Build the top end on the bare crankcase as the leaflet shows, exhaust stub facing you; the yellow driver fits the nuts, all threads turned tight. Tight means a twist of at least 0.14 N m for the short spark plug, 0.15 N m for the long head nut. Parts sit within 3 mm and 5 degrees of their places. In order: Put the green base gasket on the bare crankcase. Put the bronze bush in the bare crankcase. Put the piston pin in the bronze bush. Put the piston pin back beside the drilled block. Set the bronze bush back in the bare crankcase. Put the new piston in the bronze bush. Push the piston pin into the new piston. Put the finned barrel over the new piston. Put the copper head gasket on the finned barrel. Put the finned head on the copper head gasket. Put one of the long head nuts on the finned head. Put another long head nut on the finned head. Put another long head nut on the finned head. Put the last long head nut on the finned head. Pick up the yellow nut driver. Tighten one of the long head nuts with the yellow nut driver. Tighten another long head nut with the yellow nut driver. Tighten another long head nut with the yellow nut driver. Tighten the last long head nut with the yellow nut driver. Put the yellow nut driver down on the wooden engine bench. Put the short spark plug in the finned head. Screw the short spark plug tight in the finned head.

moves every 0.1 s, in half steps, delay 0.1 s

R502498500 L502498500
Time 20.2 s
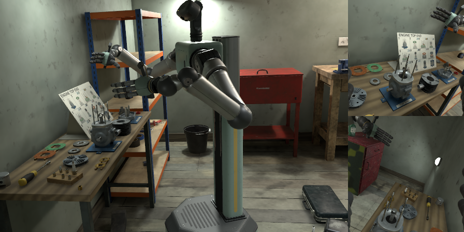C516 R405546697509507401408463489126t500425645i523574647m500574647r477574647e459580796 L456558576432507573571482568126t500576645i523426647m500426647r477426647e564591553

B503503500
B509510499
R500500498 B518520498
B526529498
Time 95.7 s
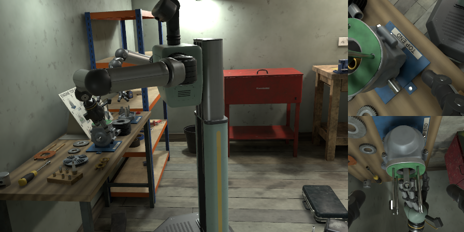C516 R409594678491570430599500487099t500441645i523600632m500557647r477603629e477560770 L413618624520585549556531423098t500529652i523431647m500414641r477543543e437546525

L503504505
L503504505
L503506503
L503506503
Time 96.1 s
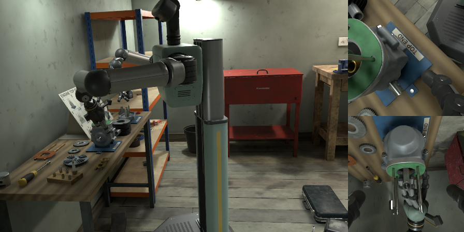C516 R409594678491570430599500487099t500441645i523600632m500557647r477603629e477560770 L413620625520585549556531423098t500529652i523432647m500414641r477543543e436547526

Li500499499
L502500500i500498499
hold
Li500496499
Li500496498
Li500495498
hold
L502500498i500496499
Li500497500
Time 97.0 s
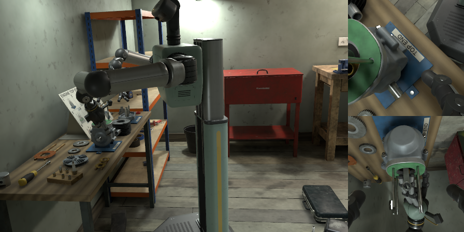C516 R409594678491570430599500487099t500441645i523600632m500557647r477603629e477560770 L414621625520585549556531423098t500529652i523432646m500414641r477543543e436547526

L502502498i500498500
L502504500
L502504500
L502502498
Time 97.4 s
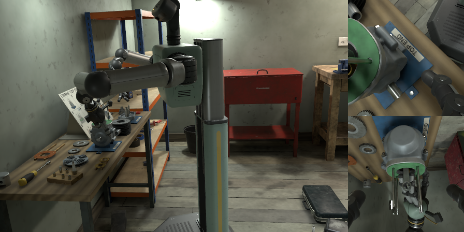C516 R409594678491570430599500487099t500441645i523600632m500557647r477603629e477560770 L414621626520585549556531423098t500529652i523432647m500414641r477543543e436548526

L502502498i500497499
Li500496498
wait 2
Lm500504502
Li500498500
Li500499500
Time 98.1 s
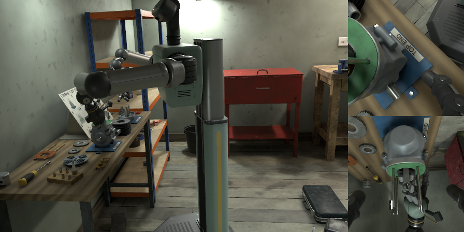C516 R409594678491570430599500487099t500441645i523600632m500557647r477603629e477560770 L414622625520585549556531423096t500529652i523431646m500415642r477543543e436548526

Li500500501
hold
Li500499500
Li500498499
Li500497498
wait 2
Li500497499m500506503
hold
Li500499500
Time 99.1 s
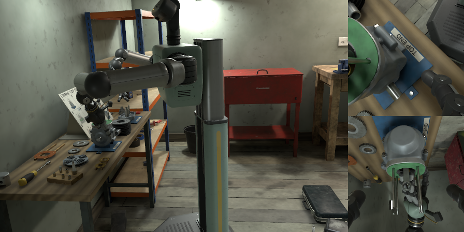C516 R409594678491570430599500487099t500441645i523600632m500557647r477603629e477560770 L414622626520585549556531423093t500529652i523432646m500418643r477543543e436548526

Li500500501m500506503
Li500500501
Lm500506503
Li500498499
